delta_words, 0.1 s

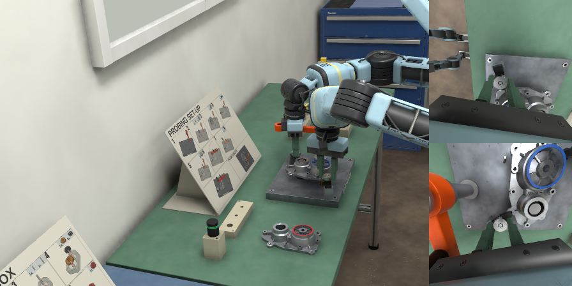R 206 816 1706, 0 100 0, -16 0 -99, 28. L 277 816 1525, 0 100 0, -85 0 52, 28. Base. Camera 902, -3 41 91, 100 8 0

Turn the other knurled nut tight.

R right 0 cw 25 close 12 L right 0 cw 25 close 12
